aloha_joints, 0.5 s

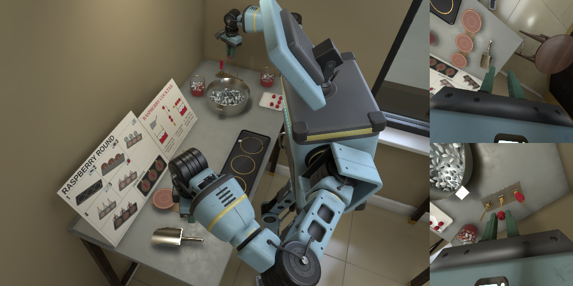R joints 55 97 -54 69 -80 81 -71, 284 -744 1013, 1 2 -100, 70 -71 -1, 18. L joints 123 62 -89 107 105 -105 48, 415 332 1183, 0 0 -100, -1 100 0, 27. Torso joints 497. Base. Camera 353 790 1970, 0 -68 -74, -100 -2 1
[2.148, 1.077, -1.557, 1.870, 1.838, -1.827, 0.838, 0.25, 0.960, 1.695, -0.945, 1.211, -1.392, 1.418, -1.243, 0.16, 0.497, 0.000, 0.000, 0.000]

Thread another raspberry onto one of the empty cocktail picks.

[2.148, 1.077, -1.557, 1.870, 1.838, -1.827, 0.838, 0.25, 0.915, 1.665, -1.007, 1.192, -1.363, 1.314, -1.255, 0.14, 0.497, 0.000, 0.000, 0.000]
